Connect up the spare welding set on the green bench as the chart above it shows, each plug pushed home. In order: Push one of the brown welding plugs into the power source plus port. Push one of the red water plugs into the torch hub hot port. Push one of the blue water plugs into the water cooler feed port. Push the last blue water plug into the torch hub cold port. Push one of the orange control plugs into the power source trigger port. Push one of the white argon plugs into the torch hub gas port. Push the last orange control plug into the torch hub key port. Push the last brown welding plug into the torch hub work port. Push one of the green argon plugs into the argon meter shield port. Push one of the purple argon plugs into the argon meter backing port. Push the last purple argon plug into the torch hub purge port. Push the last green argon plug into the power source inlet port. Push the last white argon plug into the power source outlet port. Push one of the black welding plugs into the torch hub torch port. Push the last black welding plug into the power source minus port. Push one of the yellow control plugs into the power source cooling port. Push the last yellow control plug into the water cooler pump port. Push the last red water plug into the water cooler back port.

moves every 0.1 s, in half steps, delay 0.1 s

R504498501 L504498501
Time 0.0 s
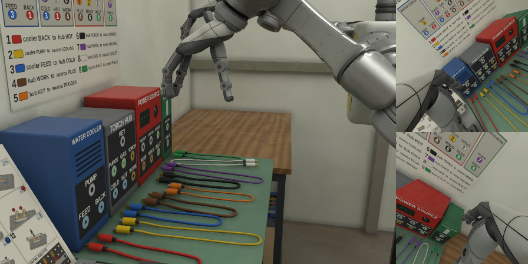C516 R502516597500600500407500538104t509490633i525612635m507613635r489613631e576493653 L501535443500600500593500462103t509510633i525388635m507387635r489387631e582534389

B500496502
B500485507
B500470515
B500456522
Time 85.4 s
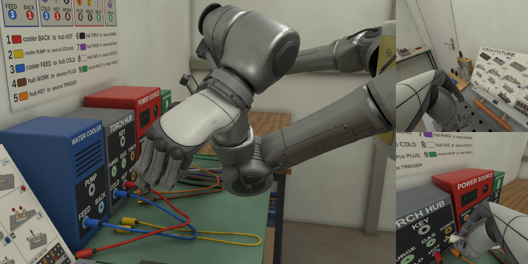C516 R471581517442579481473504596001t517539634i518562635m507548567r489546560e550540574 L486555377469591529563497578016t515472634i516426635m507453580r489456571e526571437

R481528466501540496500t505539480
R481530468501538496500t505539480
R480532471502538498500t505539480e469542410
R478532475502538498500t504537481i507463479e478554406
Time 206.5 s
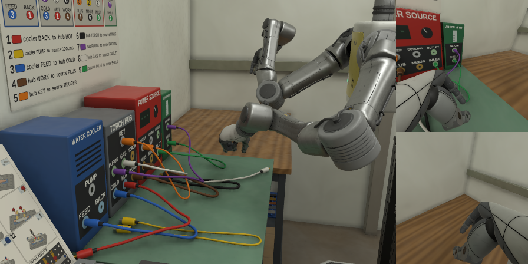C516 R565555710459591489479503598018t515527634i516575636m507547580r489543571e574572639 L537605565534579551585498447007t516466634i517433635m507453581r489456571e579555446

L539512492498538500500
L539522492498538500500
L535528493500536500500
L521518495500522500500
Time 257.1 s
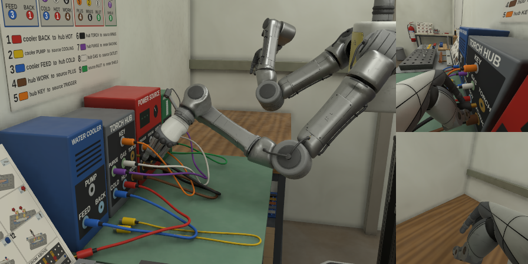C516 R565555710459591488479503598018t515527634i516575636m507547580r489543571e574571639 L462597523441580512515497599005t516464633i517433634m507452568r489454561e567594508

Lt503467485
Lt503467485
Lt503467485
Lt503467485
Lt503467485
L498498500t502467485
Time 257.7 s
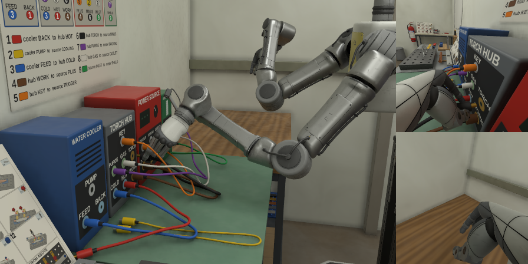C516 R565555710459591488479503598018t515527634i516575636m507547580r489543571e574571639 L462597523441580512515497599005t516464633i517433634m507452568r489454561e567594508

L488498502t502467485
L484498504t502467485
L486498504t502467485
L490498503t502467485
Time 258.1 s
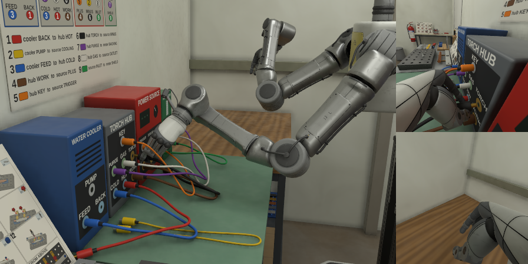C516 R565555710459591488479503598018t515527634i516575636m507547580r489543571e574571639 L459597524441580512515497599005t516464633i517433634m507452568r489454561e566592510

L492496501t502467485
L494496501t502467485
Lt502467485
Lt502467485
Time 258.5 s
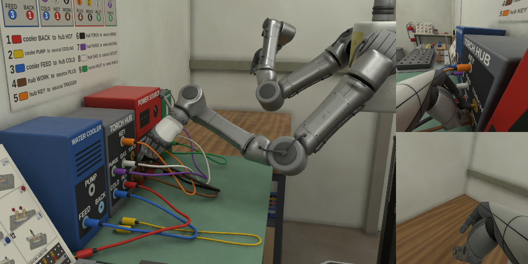C516 R566555710459591488479503598018t515527634i516575636m507547580r489543571e574571639 L458597524441580512515497599005t516464633i517433634m507452568r489454561e565592510

Lt502467485
Lt502467485
L498496502t502464483i506533484
L490494503t503464482i507534483
L487494506t503464482
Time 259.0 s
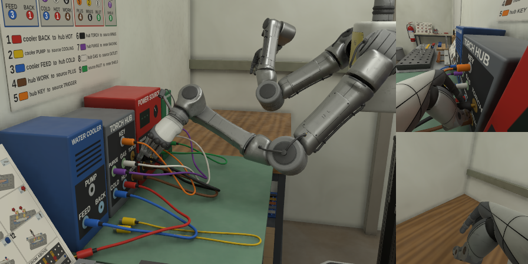C516 R566555710459591488479503598018t515527634i516575636m507547580r489543571e574571639 L457597524441580511515497599005t516464633i517433634m507452568r489454561e564591510

L483494507t502464482
L483496507t503464482
L481496507t503464482
L480496505t504464483
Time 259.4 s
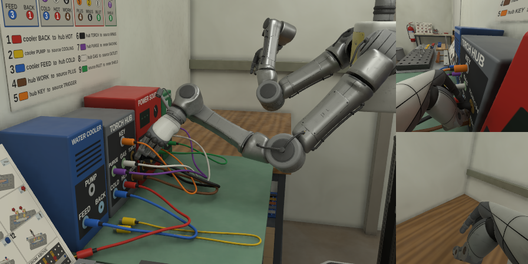C516 R566555710459591488479503598018t515527634i516575636m507547580r489543571e574572639 L455597525442580511515497599005t516464633i517433634m507452568r489454561e563590512

L484496504t504464483
L492498501t504464483
L498498500t504464483
L500498500t504464483
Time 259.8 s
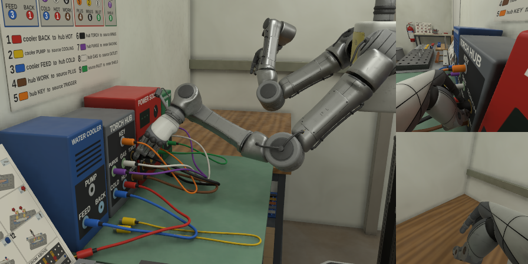C516 R566555710459591488479503598018t515527634i516575636m507547580r489543571e574572639 L455597525441580512515497599005t516464633i517433634m507452568r489454561e562590512

L500498500t504464483
Lt504464483
Lt504464483
Lt504464483
Lt502479492i504520492
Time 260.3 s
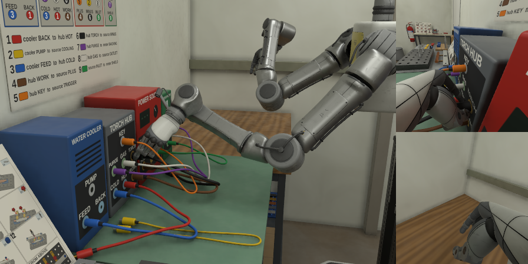C516 R566555710459591488479503598018t515527634i516575636m507547580r489543571e574572639 L455597525441580512515497599006t516465633i517433634m507452568r489454561e563590512

Lt500498500i500502500
Lt500501500i500499500
hold
Lt500500499i500500499
Li500500499
Lt500504500i500496500
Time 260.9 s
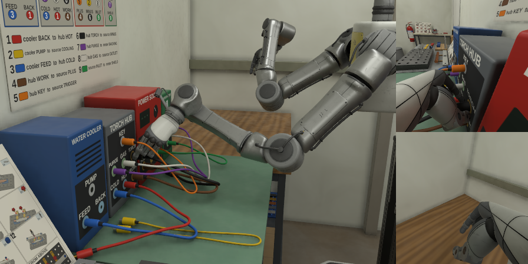C516 R565555710459591488479503598018t515527634i516575636m507547580r489543571e574572639 L455597525441580512515497599009t516467633i517431634m507452568r489454561e563590512

Lt499508501i500493501m500501505r500502505
L514486500t500496500i500502500m500501512r500503510
L536462499500502500500t501483496i502515497m500501508r500502507e504504485
L555450506500510500500t500500501i500498501m500500507r500501506
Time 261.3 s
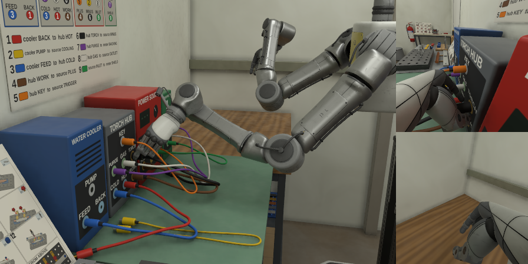C516 R565555710459591488479503598018t515527634i516575636m507547580r489543571e574572639 L458593525441580512516497599005t516464633i517432634m507453577r489457569e563591510

L564462523500522500500t499505502i499496502
L558482540500530500500i498494502r500500502
L542494553500534500500
L528498557500536500500t500501500i500501500
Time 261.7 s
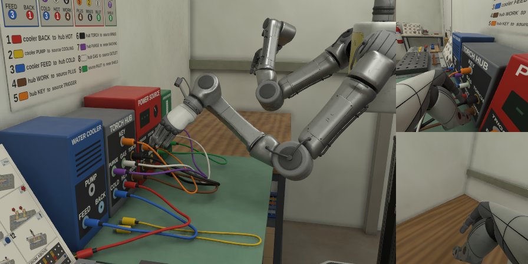C516 R566555710459591488479503598018t515527634i516575636m507547580r489543571e574572639 L469588533444580523534497594011t515469635i516429636m507453580r489457571e569595507

L524498557500536498500e512506488
L526498557500536500500e510504486
L530498556500536500500e512506488
L534502554500536500500e515508490
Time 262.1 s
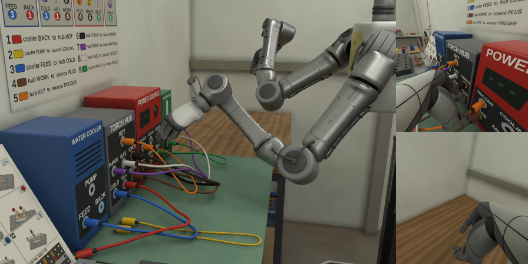C516 R565555710459591488479503598018t515527634i516575636m507547580r489543571e574572639 L474589545452580536557498582012t515469635i516429636m507453580r489457571e572597505

L536506553500536500500e516510488
L533526550500532500500e524514486
L526556539502526500500
L518582526502518500500
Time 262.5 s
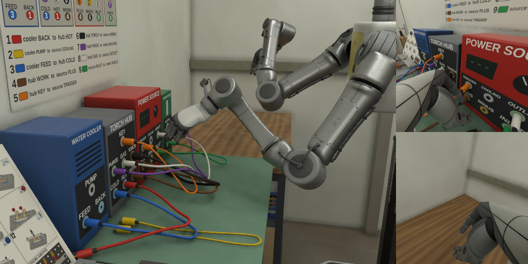C516 R566555710459591488479503598018t515527634i516575636m507547580r489543571e574571639 L481597557462580546575498566012t515469635i516429636m507453580r489457571e578600502

L512596512502510500500
L507580507e535518491
L504544501500502500500e515508492
hold
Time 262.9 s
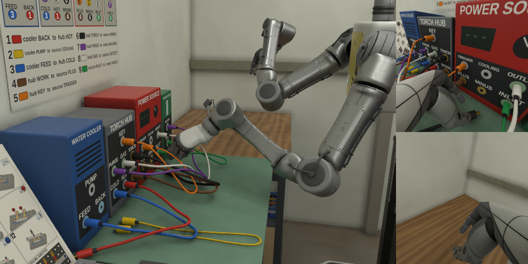C516 R566555710459591488479503598018t515527634i516575636m507547580r489543571e574572639 L482610558463580548577497564012t515469635i516429636m507453580r489457571e585604500

hold
hold
hold
L486524516500496500500
L472550530500494500500
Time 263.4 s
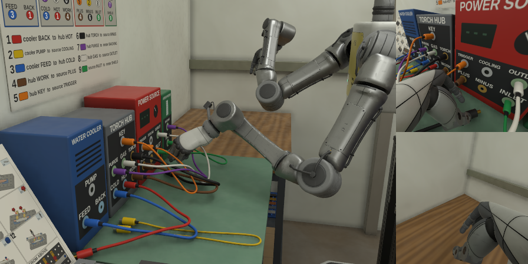C516 R566555710459591488479503598018t515527634i516575636m507547580r489543571e574572639 L481612559463580547577497564012t515469635i516429636m507453580r489457571e585604502

L470558527
L477550511500498502500
L490538501
L500530500e504502501
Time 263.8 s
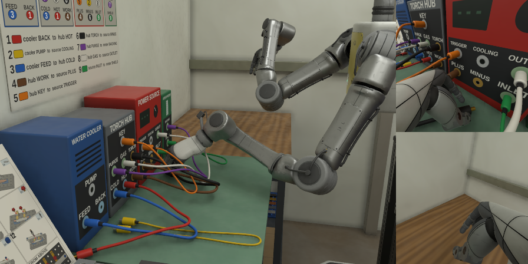C516 R565555710459591488479503598018t515527634i516575636m507547580r489543571e574572639 L476622562462580547575497566012t515469635i516429636m507453580r489457571e585605506

L502516500
hold
L502500500
hold
hold
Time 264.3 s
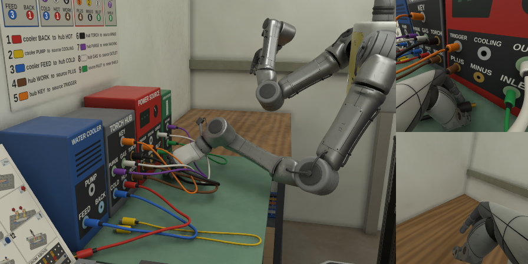C516 R566555710459591488479503598018t515527634i516575636m507547580r489543571e574572639 L476625562462580547575498566012t515469634i516429636m507453580r489457571e585605506

hold
L502500498
hold
hold
Lt500501500
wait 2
Lt501496500i500504500
Lt501495500i500506500
L502500498i500506500
L502500498t500498499i500503499
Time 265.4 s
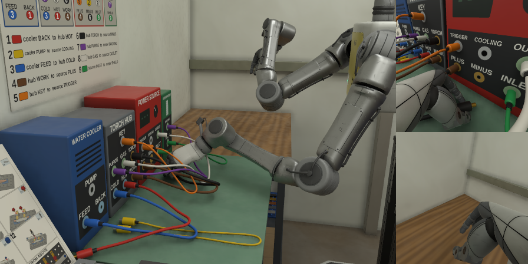C516 R566555710459591488479503598018t515527634i516575636m507547580r489543571e574572639 L476625562462580547575498566008t516467635i516432636m507453580r489457571e585605506

Lt501485495i502515494m500500498r500500498
Lt503471489i505528488m500500496r500500497
Lt505462483i507535483r500500497
Lt504463483m500500497r500500497
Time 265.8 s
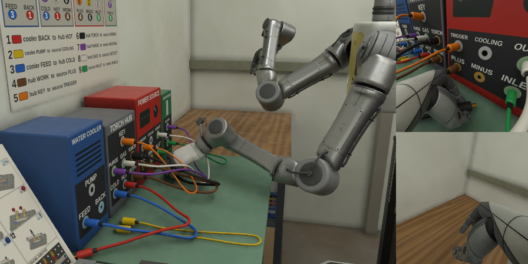C516 R566555710459591488479503598018t515527634i516575636m507547580r489543571e574572639 L476625562462580547575498566006t516466634i519435635m507453577r489457569e585605506

Lt504466485i504530485m500500497r500500497
Lt503474490i504524490m500500497r500500497
Lt502482494i503516494m500500497r500499497
Lt502483495m500500497r500499497
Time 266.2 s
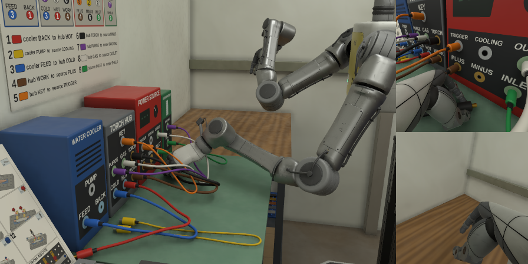C516 R566555710459591488479503598018t515527634i516575636m507547580r489543571e574572639 L476625562462580547575498566005t516465634i524435636m507453573r489456565e585605506

Lt503480493i497520492m500500497r500499497
L504494499t502483495i500516494m500500497r500499497
L509470493t503483495m500500497
L514446486500496500500m500499498r500499498
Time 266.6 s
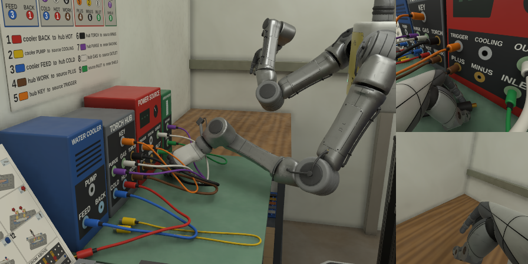C516 R565555710459591488479503598018t515527634i516575636m507547580r489543571e574572639 L477623562462580547575498566006t516466634i517434635m507453569r489455561e585605505

L513448490500484500500m500499498r500498499
L506464499500470498500t503480494i502517494e484498543
L499478506498462498500t504476492i503521492e480496557
L497482508498460498500t504473490i504524490e476492560
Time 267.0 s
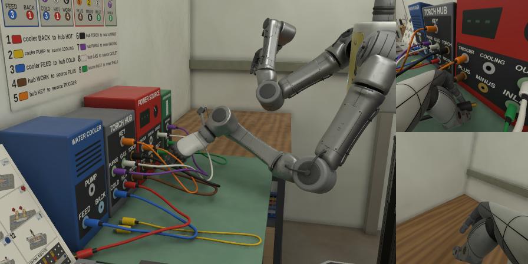C516 R566555710459591489479503598018t515527634i516575636m507547580r489543571e574572639 L478615560455580539562497578006t516466634i517434635m507452568r489453560e583605512

L499484508498460498500t504470488i505528488e466484547
L499482508500460498500t505467485i506531485e462478542
L497482508498460498500t506463483i507534483e465478554
L495484509498462498500t505464483e471478563
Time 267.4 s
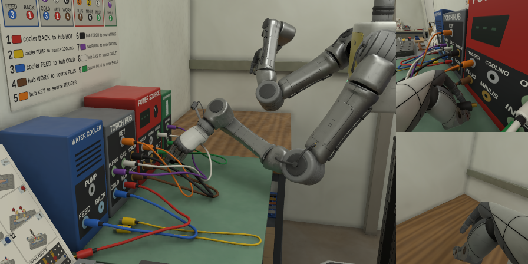C516 R565555710459591489479503598018t515527634i516575636m507547580r489543571e574572639 L477612561447581525538497592005t516465634i517434635m507452567r489453560e577602521

L481494511500470498500t505465484e468474557
L469502513500478498500t505464483
L477504507t505465483
L492500501t505464483
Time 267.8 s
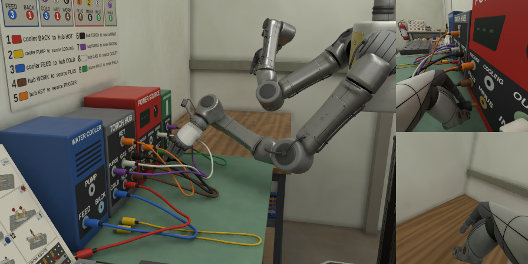C516 R565556710459591488479503598018t515527634i516575636m507547580r489543571e574571639 L472613563445582515523497597005t516465634i517434635m507452567r489453560e572598530

L502498498500498502500t505468485i506532485
Lt505466485i507533484
Lt505465484i507534483
Lt505465484
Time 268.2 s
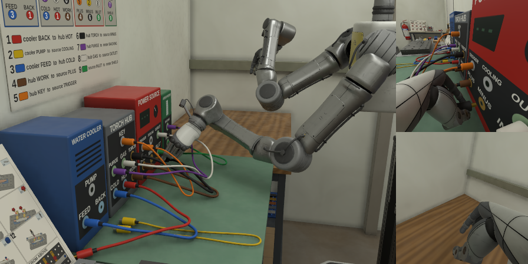C516 R566555710459591488479503598018t515527634i516575636m507547580r489543571e574571639 L472613563444582515522497597005t516465634i517434635m507452567r489453560e572598530

Lt505465484
Lt505465484
L500498500t505465484
L490500503t505465484
L480500505t505465484
L482498505t505465484
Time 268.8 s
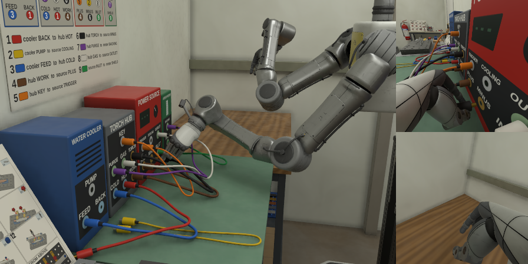C516 R566555710459591488479503598018t515527634i516575636m507547580r489543571e574571639 L470613564444582515522497597005t516465634i517434635m507452567r489453560e571596532

L488498502t505465484
L492498501t505465484
L494496501t504469486i506530486
L498496500500500500500t504470488i506529487
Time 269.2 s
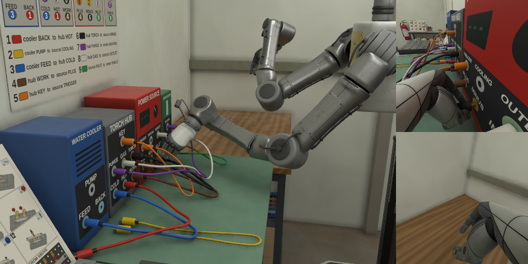C516 R566555710459591488479503598018t515527634i516575636m507547580r489543571e574571639 L467613564444582515522497597005t516465634i517434635m507452567r489453560e569595532

Lt504467485i506532484
Lt505465484i507534483
Lt505465484
Lt505464483i507536482
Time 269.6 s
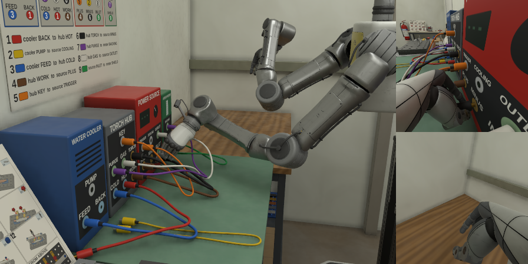C516 R566555710459591488479503598018t515527634i516575636m507547580r489543571e574571639 L467613564445582515522497597005t516465634i517434635m507452567r489453560e569595532

L496496503t505462481i507537480
L491496505t506461481i508537480
L485496506t506461481
L483498507t505462481
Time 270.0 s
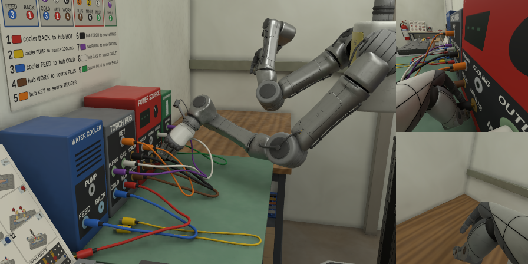C516 R566555710459591488479503598018t515527634i516575636m507547580r489543571e574571639 L466613564445582515522497598005t516465634i517434635m507452567r489453560e568594533

L482496505t505462481i508538480
L480498505t505462481
L480498505t505462481
Lt505462481
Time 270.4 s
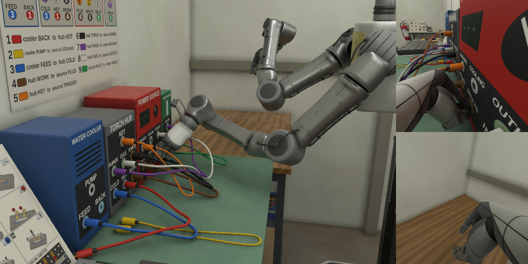C516 R566555710459591488479503598018t515527634i516575636m507547580r489543571e574572639 L464613565445582514522497598005t516465634i517434635m507452567r489453560e567593534

L494496503t505462481
L500498500t505462481
L500498500t505462481
L500496500t505462481
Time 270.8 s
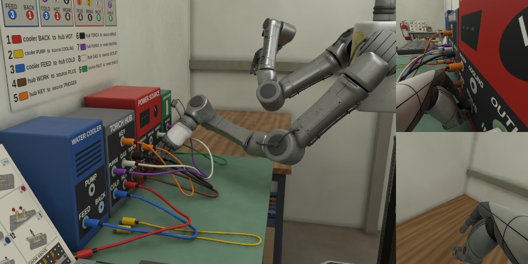C516 R565555710459591488479503598018t515527634i516575636m507547580r489543571e574572639 L464613565445582515522497598005t516464634i517434635m507452567r489453560e567593534

Lt505462481
Lt505462481
Lt504466485i507535483
Lt502483494i503517494
Lt500500499i500499500
Lt500501500
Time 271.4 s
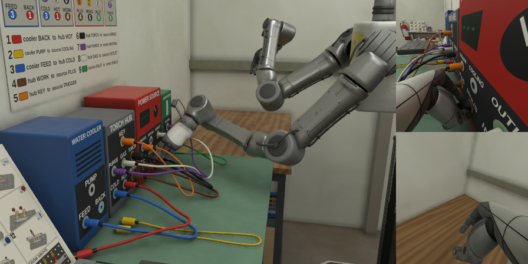C516 R566555710459591488479503598018t515527634i516575636m507547580r489543571e574571639 L464613565445582515522497598007t516465634i517433635m507452567r489453560e567593534

hold
L502498500t500501500i500501500
Lt500501500i500499500
Lt499506500i500495500m500500502r500501502
Lt499507500i500493499r500502505
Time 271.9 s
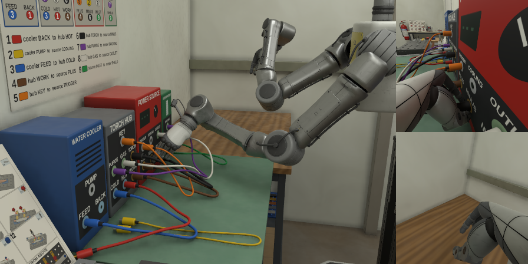C516 R566555710459591488479503598018t515527634i516575636m507547580r489543571e574571639 L464613565444582515522497597011t516468634i516429636m507452568r489453561e567593534

Lm500500506r500501506
Lt500500501i500501500m499501511r500502509
L515476494t501495501r500502507
L533444489e500502488
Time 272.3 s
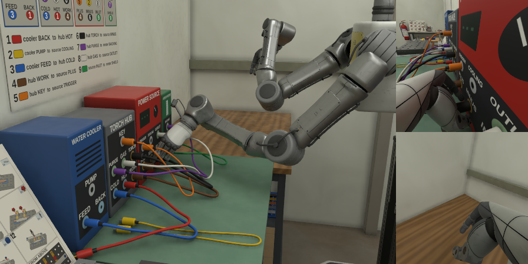C516 R566555710459591488479503598018t515527634i516575636m507547580r489543571e574571639 L464613565445582515522497597017t515473634i516425635m507453577r489456569e568594534

L538416486i500505500m500500502e492498489
L533402487t500494499i500506499r500500499e483488496
L525398488t500499500i499500500r500500499e474478504
L521396489t500501500i500501500r500500499e469472507
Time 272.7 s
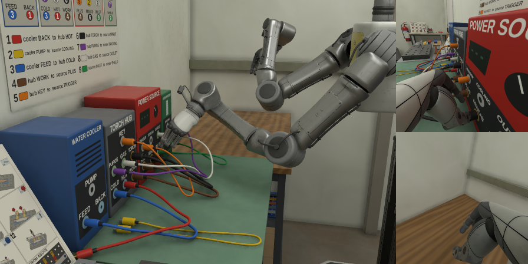C516 R566555710459591488479503598018t515527634i516575636m507547580r489543571e574571639 L472593563444582515522497597007t516466634i517431635m507453580r489457571e566592532

L516400473r500500501e469472498
L513410454e471476484
L508436428e480486462
L501466407e495502452
